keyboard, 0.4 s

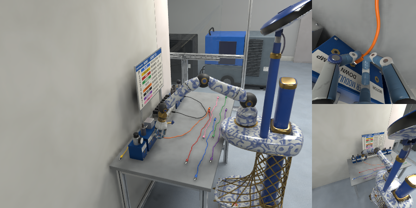R -45 1053 1550, -17 98 7, -15 4 -99, 4, tips 0 -15 145, 3 5 144, -4 8 142. Base. Camera 1928, -3 45 89, 100 7 0

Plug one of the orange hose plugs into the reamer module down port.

> a7 r1 w2 z26
